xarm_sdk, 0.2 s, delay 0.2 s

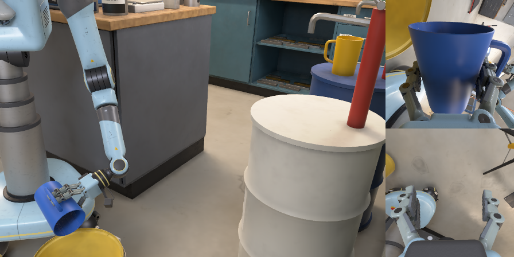R 485 -406 677, 0 0 -100, 0 -100 0, 104. L 345 176 396, 43 -83 -35, 38 -18 91, 92. Camera 1313 406 1106, -89 18 -42, 18 98 3
right.set_servo_cartesian([485.4, -405.8, 677.1, 180.0, 0.1, 0.0])
right.set_gripper_position(850)
left.set_servo_cartesian([345.4, 175.7, 396.2, 111.0, 13.9, 32.7])
left.set_gripper_position(749)

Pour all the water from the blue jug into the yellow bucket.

left.set_servo_cartesian([340.7, 172.2, 393.4, 110.7, 7.1, 32.7])
left.set_gripper_position(673)
